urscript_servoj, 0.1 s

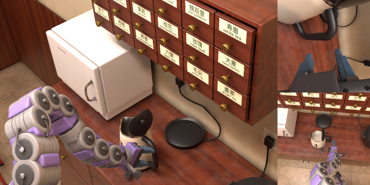R joints 15 15 -21 36 19 -15 -45, 529 -217 186, 62 -46 -64, 50 -40 77, 48. Torso joints 235. Base. Camera -552 -560 1498, 72 23 -66, 22 -97 -9
servoj([0.2599, 0.2561, -0.3580, 0.6267, 0.3364, -0.2684, -0.7939])
rq_move(123)
set_torso([0.235])
set_base([0.000, 0.000, 0.0000])

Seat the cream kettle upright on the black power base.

servoj([0.2387, 0.2678, -0.3810, 0.6287, 0.4022, -0.2766, -0.7950])
rq_move(132)
set_base([0.000, 0.000, 0.0002])
